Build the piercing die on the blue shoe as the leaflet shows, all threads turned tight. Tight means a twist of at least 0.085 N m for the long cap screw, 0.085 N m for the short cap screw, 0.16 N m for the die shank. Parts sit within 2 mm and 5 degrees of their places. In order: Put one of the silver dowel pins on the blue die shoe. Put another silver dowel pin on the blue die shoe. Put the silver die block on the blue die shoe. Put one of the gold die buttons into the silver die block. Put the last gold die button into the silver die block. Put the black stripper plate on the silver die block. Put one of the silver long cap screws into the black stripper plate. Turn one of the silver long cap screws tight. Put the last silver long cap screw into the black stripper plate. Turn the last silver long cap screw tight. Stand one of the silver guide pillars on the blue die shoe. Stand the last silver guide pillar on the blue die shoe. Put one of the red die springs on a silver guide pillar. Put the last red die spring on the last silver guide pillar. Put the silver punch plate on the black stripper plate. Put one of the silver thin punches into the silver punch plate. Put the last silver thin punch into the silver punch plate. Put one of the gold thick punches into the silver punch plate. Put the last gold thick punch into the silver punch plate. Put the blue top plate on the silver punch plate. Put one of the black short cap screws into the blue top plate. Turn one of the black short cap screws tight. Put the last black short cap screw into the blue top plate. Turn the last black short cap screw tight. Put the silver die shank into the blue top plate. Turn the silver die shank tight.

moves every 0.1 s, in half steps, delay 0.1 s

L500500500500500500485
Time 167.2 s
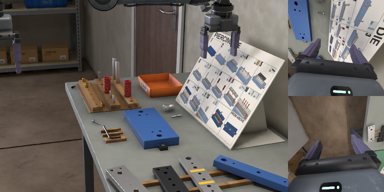C521 R419581495500600500595500530094e342550537 L565594588500600500595500530094e475546590

L490500495
L475500488500500500476
L454500477
L438502470500500500467
L425502463
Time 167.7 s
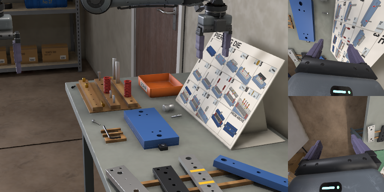C521 R419581495500600500595500530094e342550537 L558594585500600500595500530071e470549590

L414502457
L410500455
L407500455
L407502455
L409502454
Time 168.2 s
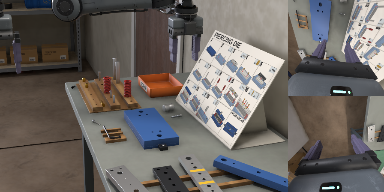C521 R419581495500600500595500530094e342550537 L534594573500600500596500530060e448555590

L413500458
L418500461
L431502466499500501500
L443502471
L460500480
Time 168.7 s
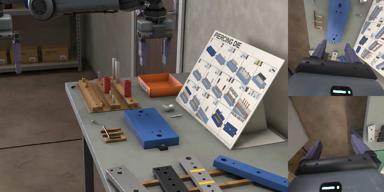C521 R418581495500600500595500530094e342550537 L512594563500600500595500530060e430555595

L474500486
L485500492
hold
hold
L500500500
hold
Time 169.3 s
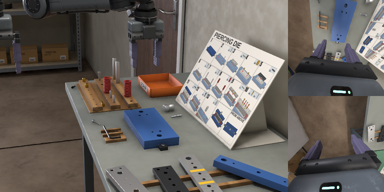C521 R419581495500600500595500530094e342550537 L507594560500600500595500530060e425555597

Re495498486
Re491496476
Re493496474
Re497496476
hold
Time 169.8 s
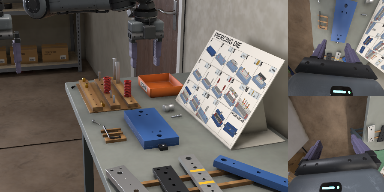C521 R419581495500600500596500530094e341550533 L506594560500600500595500530060e425554597

hold
hold
hold
B501500503
B503500509
B505499516
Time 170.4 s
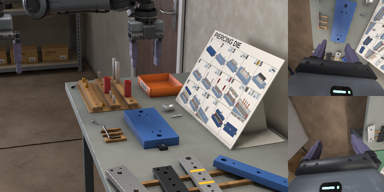C521 R419581495500600500595500530094e341549531 L507594561500600500595500530060e425555597

B507499522
B509499529
B512499535
B514499542
B515500547
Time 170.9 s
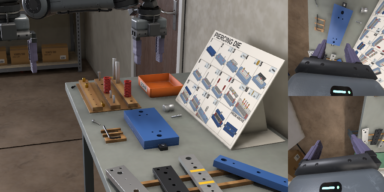C521 R431581495500600500591500542094e349549522 L510594572500600500591500542060e424555598

B517500553
B519499558
B520498562
B521499566
B522499571
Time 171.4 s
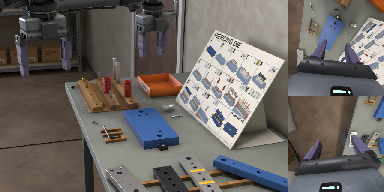C521 R452581500500600500579500561094e367549508 L511594593500600500579500561060e423555599

B524499575
B525499577
B526499579
B526500581
B527500583
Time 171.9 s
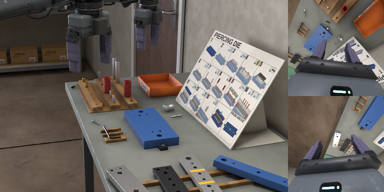C521 R475581512500600500560500580094e388549498 L508594617500600500560500580060e421555599

B527499584
B527499584
B526499583
B526499582
B526499580
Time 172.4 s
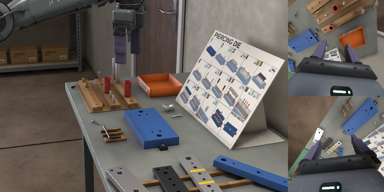C521 R497581534500600500532500595094e419549492 L495594644500600500532500595060e418555599

B526499578
B525499576
B523500573
B522500570
B521499566
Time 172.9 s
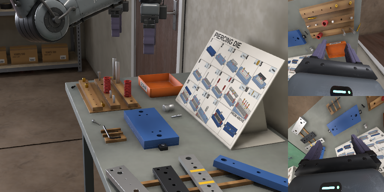C521 R511581561500600500500500600094e453549498 L475594665500600500500500600060e415555598

B520499561
B518499556
B516499551
B514499545
B513499539
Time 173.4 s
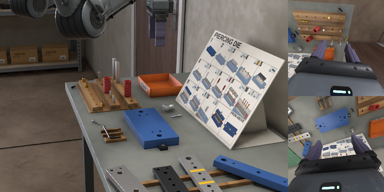C521 R515581579500600500481500598094e468549505 L460594674500600500481500598060e414555597

B511499533
B509499527
B506499521
B504500514
B502500507
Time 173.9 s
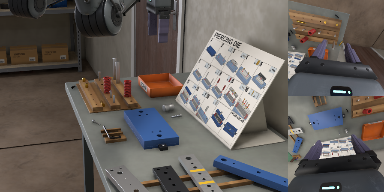C521 R516581590500600500471500596094e478549512 L451594678500600500471500596060e414555597

hold
hold
hold
hold
R500502500 L500502500
R500508500e500508500 L500508500e500508500
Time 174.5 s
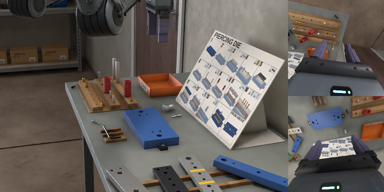C521 R516581590500600500470500595094e479549512 L450594678500600500470500595060e413555597

R500516500e500518500 L500516500e500518500
R500518500e500520500 L500518500e500520500
hold
hold
R500500500
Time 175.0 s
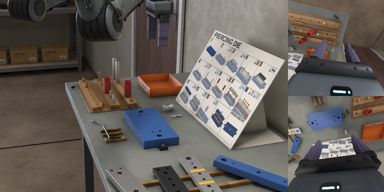C521 R516584590500600500470500595094e479553513 L450597678500600500470500595060e413558597

hold
hold
R498508483500508500490 L513510491500500500480
R493516463500516500486 L528520480500500500464
R491526440500524500500 L541532465
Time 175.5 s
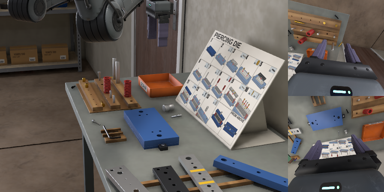C521 R516584589500600500472500596094e479553511 L451598678500600500470500595060e413558597

R488534424500532500480 L553538457
R484540409500540500500 L562544446
R484542406500542500500 L559546440
R491526440499526501500e467508449 L536530459
R497508481499508501500e464506490
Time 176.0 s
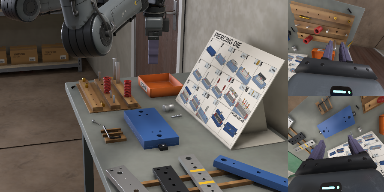C521 R512594568500600500504500600074e473557491 L465609665500600500470500595024e408557595

R500500503500502500500e463506510
Re463506513
Re465504515
Re465502518
Re468500521
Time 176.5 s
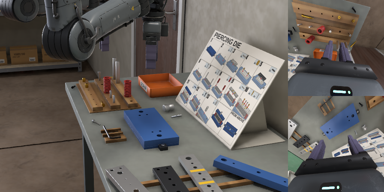C521 R512595565500600500508500600074e463559492 L467610663500600500470500595024e408557595

Re469500523
Re472498526
Re472496528
Re475496531
R500500500500500500496e476496533
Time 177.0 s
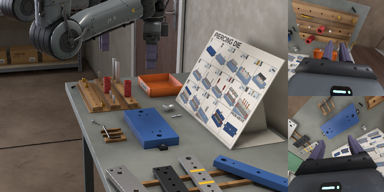C521 R512595565500600500508500600074e453558500 L467610663500600500470500595024e408557595

R496512471500512500500e470498503 L514514479
R489532429500532500500e458500454 L533534448
R483546396500544500500e450500424 L542550421
R482548392500546500500e445494420 L538552414
R482546397500546500500e444488427 L531548412
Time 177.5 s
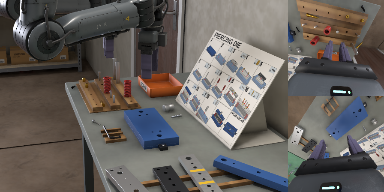C521 R509601552500600500528500596070e444558493 L473616654500600500470500595024e404556595

R483546396500546500500 L525546409
R483546393500546500500 L517544409
R482546394500546500500 L509540413
R482544397499546499500 L506532424
R483544399499544499500 L503526438
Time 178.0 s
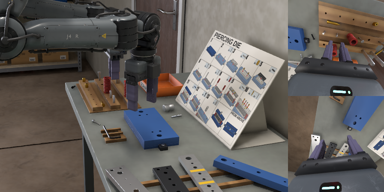C521 R504614523499600501566500575070e427553478 L478629629500600500470500595024e396555598

R484540409500538500500 L502520455
R486534426500528500500 L503514470
R491526440499520499500 L502506485
R494522446497512500500
R492522450499506501500
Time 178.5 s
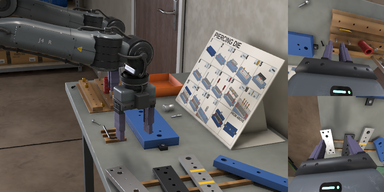C521 R500624499500600500587500549070e415547480 L479634618500600500470500595024e394554599

R491522451
R491520451e494498511
R491520451e500500503
R493518460
R496514471
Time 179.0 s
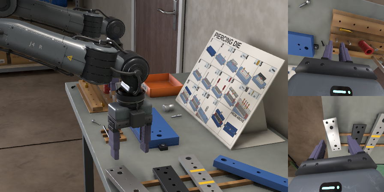C521 R498629487499600500588500548070e413547484 L479634618500600500470500595024e394554599

R499506484
R500502494
hold
hold
L500504500
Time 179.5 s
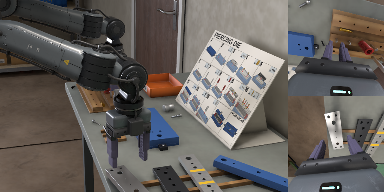C521 R497631483499600500588500548070e414547485 L479634618500600500470500595024e394554599

L501518501
L503534503
L501542501
L499542501
L499532501
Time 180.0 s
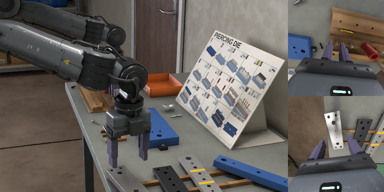C521 R497631483499600500588501548070e414547485 L479642618500600500470500595024e397555597

L500520500
L500510500
hold
hold
L500500500500500500476
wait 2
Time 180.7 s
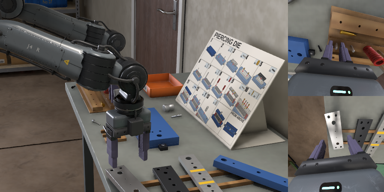C521 R497631483499600500588501548070e414547485 L479645618500600500470500595024e398555597

hold
hold
hold
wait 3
Le492500521
Le487500539
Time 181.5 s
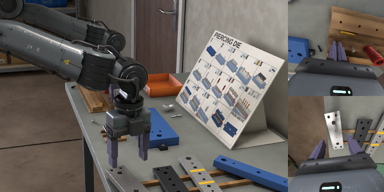C521 R497631483499600500588501548070e414547485 L479645618500600500470500595006e399555597

Le488500541
Le493500536
Le496500537
L500494500e496500531
L500478500e491498511
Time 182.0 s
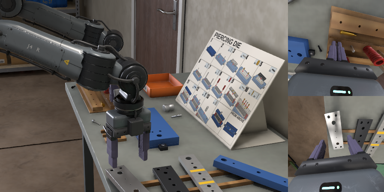C521 R497631483499600500588501548070e414547485 L479645618500600501470500595006e396555608

L505462493e492498494
L514458474e499500493
L530464450
L550478427
L562490408
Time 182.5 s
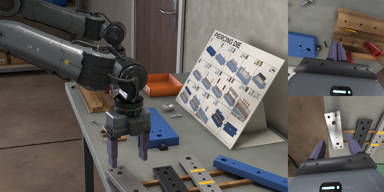C521 R497631483499600500588501548070e414547485 L482636613500600500470500595006e396555609

L565494400
L565494400
L564494401
L565494400
L565492400
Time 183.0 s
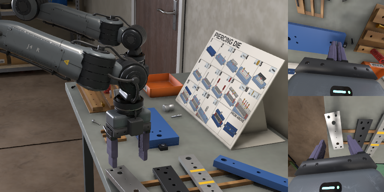C521 R497631483499600500588501548070e413547485 L501634584500600501470500595006e419559608

L564492404
L559494411
L552496420
L539504439
L524514461
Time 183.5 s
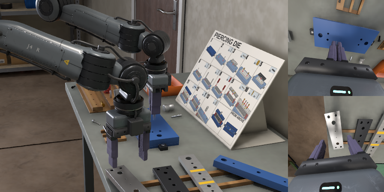C521 R497631483500600500588501548070e413547485 L516633561500600500470500595006e436557598

R499500501 L511520482
L503518494
L500510500
hold
hold
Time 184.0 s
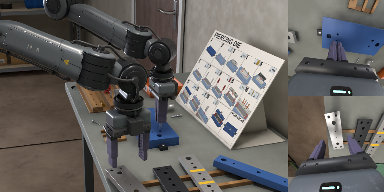C521 R497631483499600500588501548070e413547485 L519637555500600500470500595006e442555594

hold
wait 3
L499506501e505500509
L499512501e507498510
L500510503e505498506
L500506497e504500502
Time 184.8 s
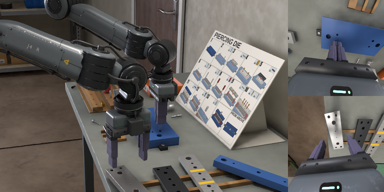C521 R497631483499600500588501548070e413547485 L519638556500600500470500595006e443555595

L500504497
L500504500
hold
hold
hold
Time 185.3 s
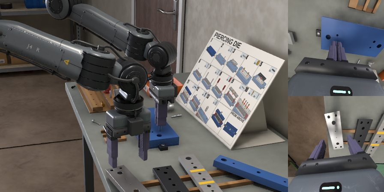C521 R497631483499600500588501548070e413547485 L519639556500600500470500595006e443555596

L500514500
L500526500e515496505
L500522500e515496508
L499512501e510496505
hold
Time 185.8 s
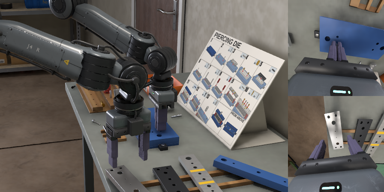C521 R497631483499600500588501548070e413547485 L519644556500600500470500595006e446554596

hold
hold
L500500500500500500510
hold
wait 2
L500490500
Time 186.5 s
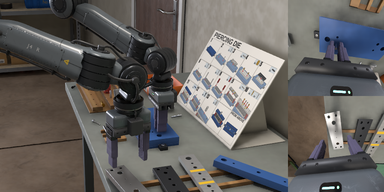C521 R497631483499600500588501548070e414547485 L519644556500600500470500595016e446554596

L500472500
L496454504
L491442514
L479450536500500500505
L460472566
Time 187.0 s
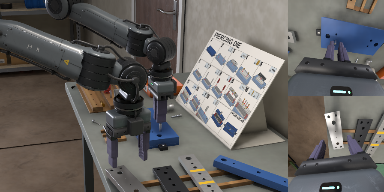C521 R497631483499600500588501548070e414547485 L518635557501600500470500595016e441555599

L447492590501500501507
L440502601
L439504602
L437506603
L439506602
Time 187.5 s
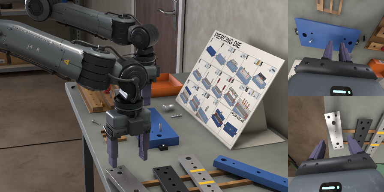C521 R497631483499600500588501548070e414547485 L505631580500600500470500595023e421559610

L440506601
L440506601
L439504602
L442504599
L445504591
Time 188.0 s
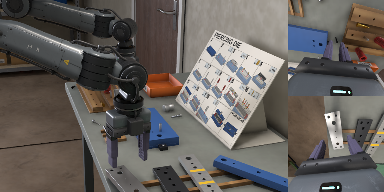C521 R497631483499600500588501548070e414547485 L488632608500600500470500595023e401556612

L454504577
L463504564
L472502547e492498494
L480500532e497500497
L488500519e499500499
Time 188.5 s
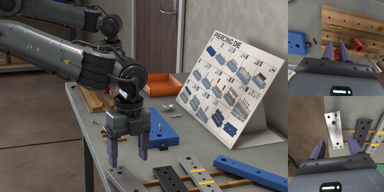C521 R497631483499600500588501548070e414547485 L476633628500600500470500596023e394555607

L495502507
hold
hold
hold
hold
hold
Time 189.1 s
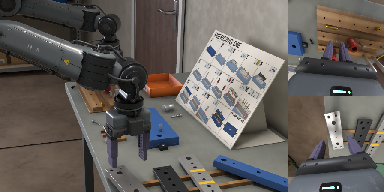C521 R497631483499600500588501548070e413547485 L475633630500600500470500595023e393555608

hold
L500518503
L500536503
L500542503
L501540501
L500532500
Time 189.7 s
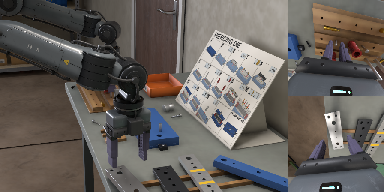C521 R497631483499600500588501548070e413547485 L475641631500600500470500595023e394555612

L500522500
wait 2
L500500500
L500500500500500500477
L500500500
L500500500
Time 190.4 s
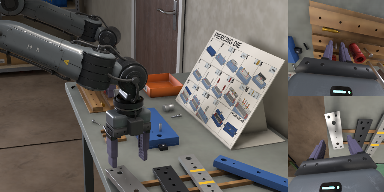C521 R497631483499600500588501548070e413547485 L475645631500600500470500595023e395555615

hold
hold
hold
hold
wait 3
L500482500
